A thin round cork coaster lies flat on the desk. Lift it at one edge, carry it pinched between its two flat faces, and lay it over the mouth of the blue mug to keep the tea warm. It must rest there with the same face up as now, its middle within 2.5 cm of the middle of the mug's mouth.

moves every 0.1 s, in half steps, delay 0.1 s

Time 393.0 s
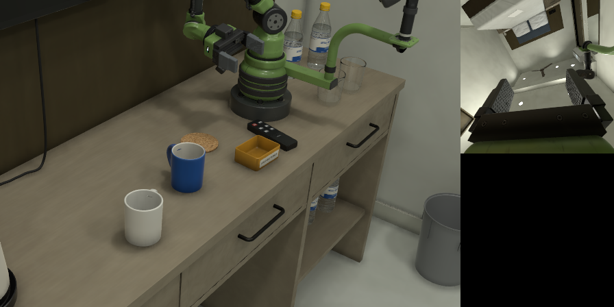C531 R528677660577512437564481575094

hold
R494506498500494508500
R486518494502486520500
R476530491501476532500
R470538489501472538500
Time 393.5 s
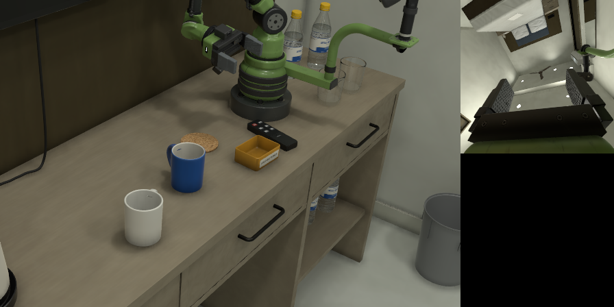C531 R527679660579516441562484577094

R468542487501470540500
R468544487501470540500
R466548487503470540500
R466550487503470540500
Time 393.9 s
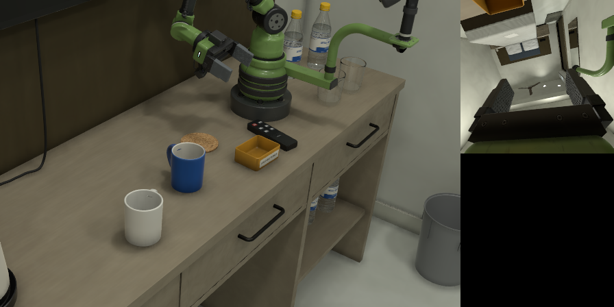C531 R522685658582534454550496586094

R464552487503470542500
R464554487501468542500
R464554489501468542500
R464556489501468540500
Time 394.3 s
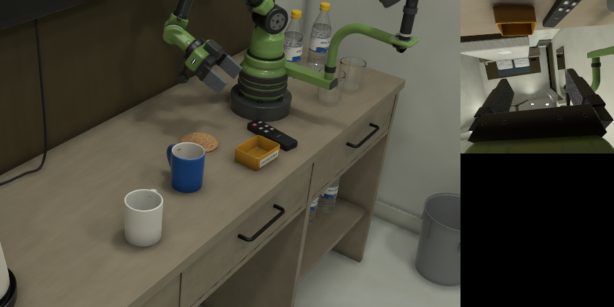C531 R516693656579552469534504594094

R464556489501470540500
R464556489501470540500
R464556489501470542500
R466556489501470542500
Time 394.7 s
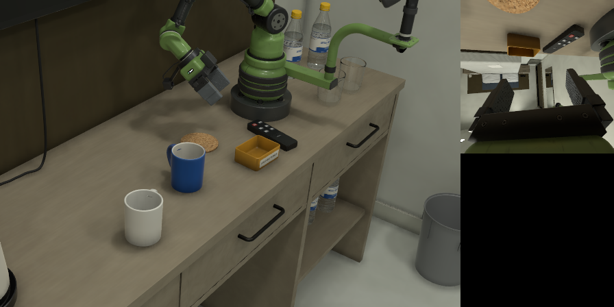C531 R511702654570569482517509598094

R466556489501470542500
R468556489501470542500
R468556491503470542500
R470554491503470542500
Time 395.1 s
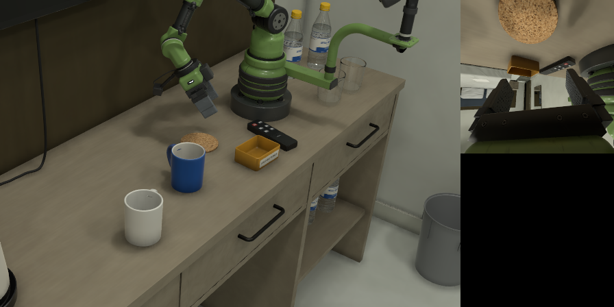C531 R506711653555583493498510600094

R470552491503470540500
R472550493501468540500
R474548493501468540500
R476546493501468542500
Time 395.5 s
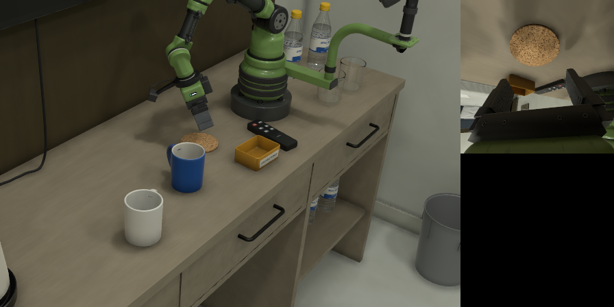C531 R501720651536593502479506598094

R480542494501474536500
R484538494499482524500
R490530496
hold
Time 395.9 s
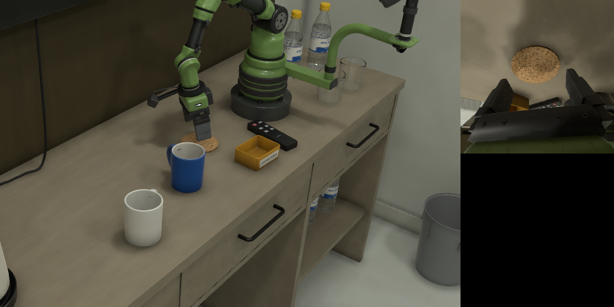C531 R498726650518598506465500594094

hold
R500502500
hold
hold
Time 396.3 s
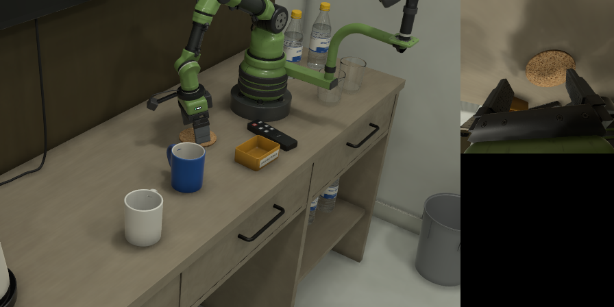C531 R498728650517598506465500594094

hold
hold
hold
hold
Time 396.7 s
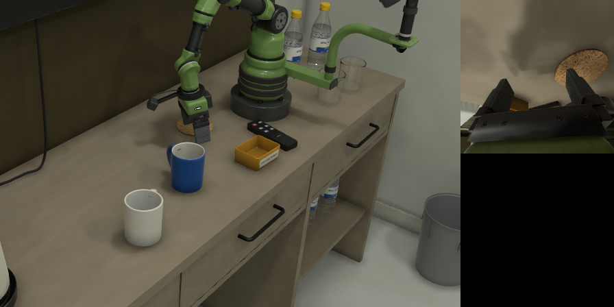C531 R498728650517598506465500594094

hold
R487500538
R472500575
R464500603
R464500603
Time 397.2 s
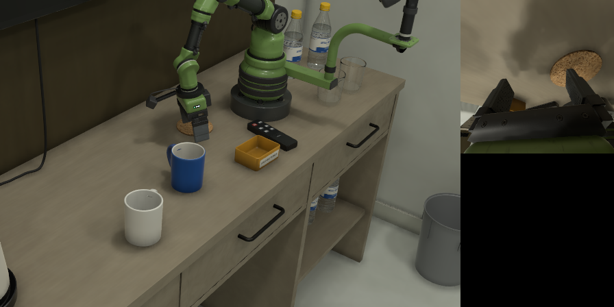C531 R496728654517598506465500594094

R472500581
R481500556
R491500532
hold
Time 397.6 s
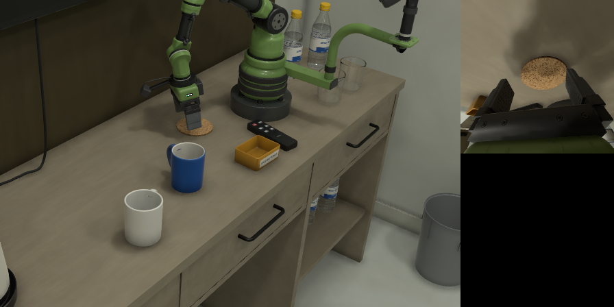C531 R491728668517598506465501594094

hold
hold
hold
R498510514502500500500
R495520528
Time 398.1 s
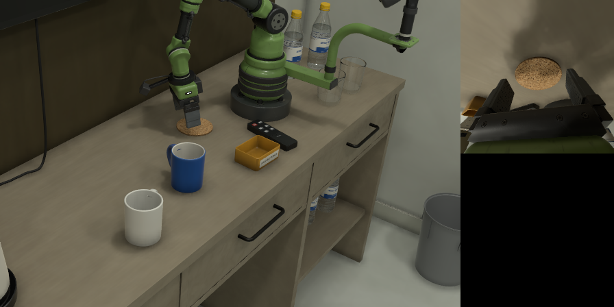C531 R491728670517598506465500594094

R495526528
R496526520
R498526508
R500528502
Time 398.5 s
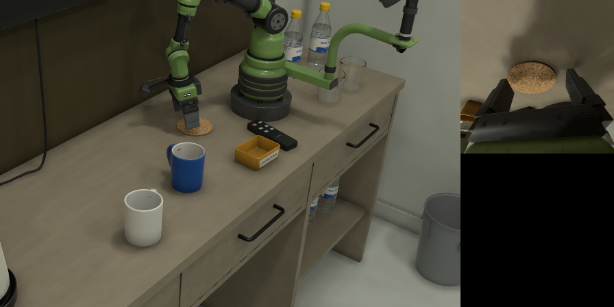C531 R490731674517598507465500594094

R500526500
R500524498500504502500
R506516494500516502500
R512514492502532500500
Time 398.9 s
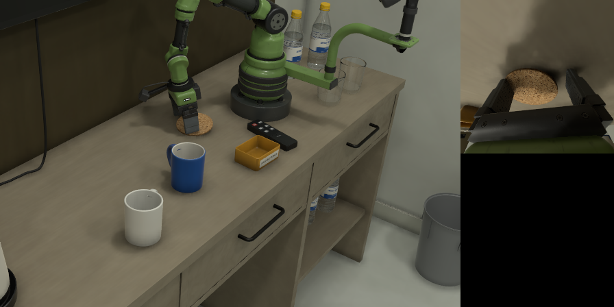C531 R490735674517598506465500594094

R518512490504546500500
R522512489506552500500
R524510487506554500500
R524508485504552500500
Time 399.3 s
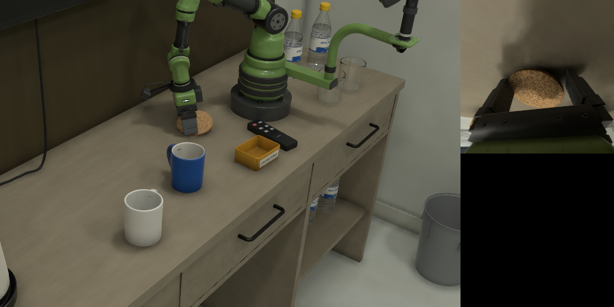C531 R492735672518598502484501599094

R520506490504538498500
R514500494504522498488
R506498500
hold
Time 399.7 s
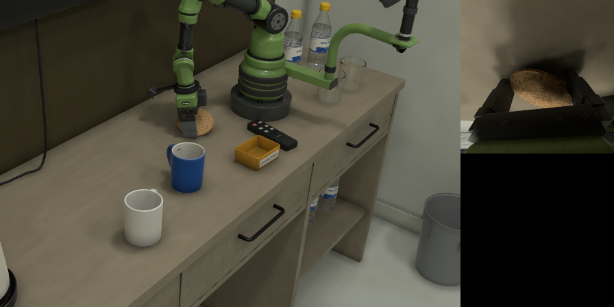C531 R495736670518598499507500600093

R502504504
hold
hold
hold
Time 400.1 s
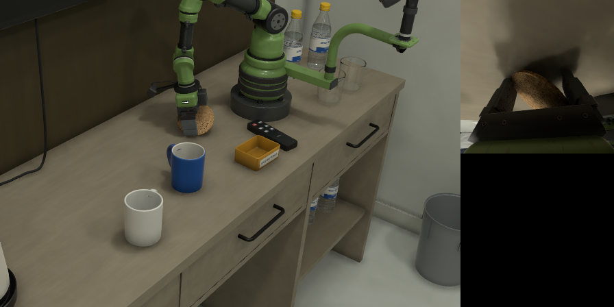C531 R495735670518598499508500600083

hold
hold
R502498502
R502494502500500500493
